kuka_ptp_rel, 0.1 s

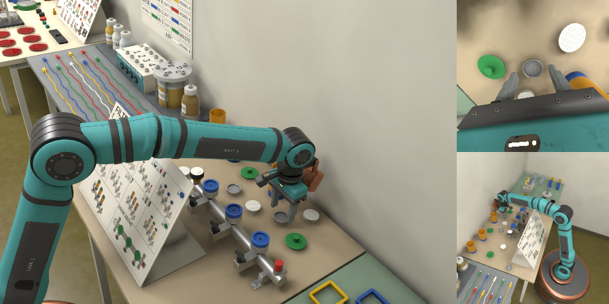R joints 59 17 89 0 74 -14, 451 -651 40, -1 0 -100, 71 71 0, 62. Base. Camera -437 -615 901, 79 12 -61, 19 -98 5

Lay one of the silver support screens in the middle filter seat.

; hold
